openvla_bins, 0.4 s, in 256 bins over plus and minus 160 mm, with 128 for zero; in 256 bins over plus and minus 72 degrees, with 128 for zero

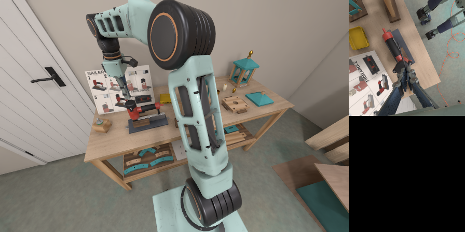R -240 -105 589, 0 69 72, 8 72 -69, 3. Base. Camera 616, 0 -69 -72

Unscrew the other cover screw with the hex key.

125 121 134 128 185 188 0 128 128 128
